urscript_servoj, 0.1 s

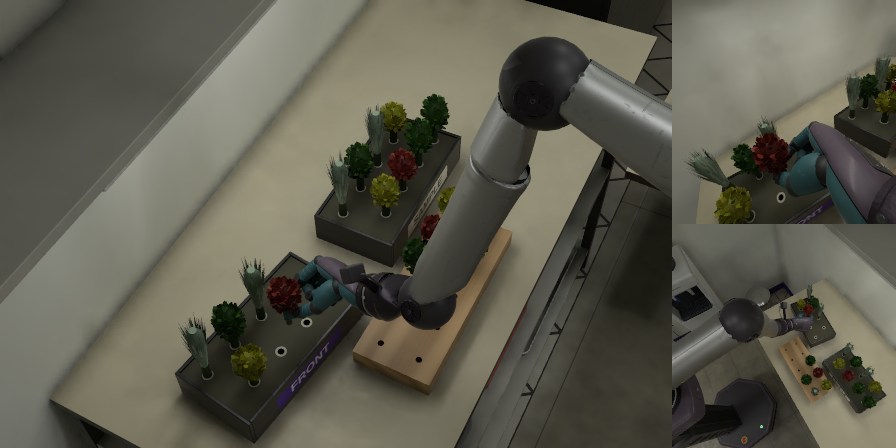R joints 8 77 19 90 15 -51 41, 697 65 151, 64 47 -61, 59 -81 0, 1, tips 15 35 124, 16 58 126, 7 44 66, -10 40 59, -21 38 54. Torso joints 892. Base. Camera 282 682 1257, 29 -55 -78, -91 -40 -6
servoj([0.1434, 1.3381, 0.3321, 1.5738, 0.2693, -0.8835, 0.7074])
rq_move(252)
set_thumb([0.015, 0.035, 0.124])
set_index([0.016, 0.058, 0.126])
set_middle([0.007, 0.044, 0.066])
set_ring([-0.010, 0.040, 0.059])
set_little([-0.021, 0.038, 0.054])
set_torso([0.892])
set_base([0.000, 0.000, 0.0000])

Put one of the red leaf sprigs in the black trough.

servoj([0.1184, 1.3690, 0.3383, 1.5332, 0.2944, -0.8722, 0.6957])
rq_move(255)
set_thumb([0.016, 0.046, 0.121])
set_index([0.017, 0.048, 0.123])
set_middle([0.006, 0.043, 0.067])
set_little([-0.020, 0.038, 0.055])
